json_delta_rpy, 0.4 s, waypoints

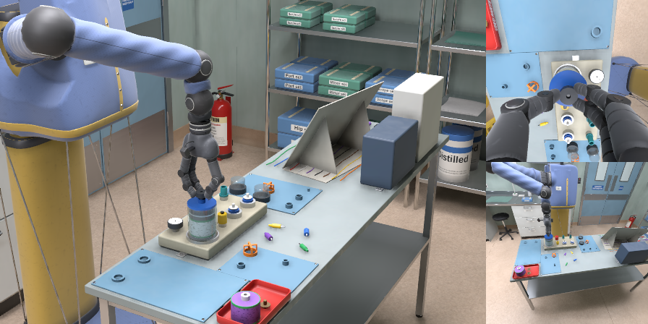R 669 -217 148, 0 0 -100, -99 10 0, 21, tips 0 -22 176, 15 21 178, -15 21 178. Base. Camera 1766 -1876 1052, -46 80 -38, 87 50 0

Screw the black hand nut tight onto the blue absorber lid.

{"arm": {"position": {"x": -1.9, "y": -1.4, "z": 0.4}, "rotation": {"roll": -0.3, "pitch": 0.4, "yaw": -45.2}, "grip": 0.04, "thumb": {"thumb_x": 0.0, "thumb_y": 27.9, "thumb_z": -13.0}, "index": {"index_x": 0.0, "index_y": -22.6, "index_z": -8.9}, "middle": {"middle_x": 0.0, "middle_y": -20.5, "middle_z": -7.9}}, "base": {"forward": 0.0, "left": 0.1, "turn_left": 0.0}}
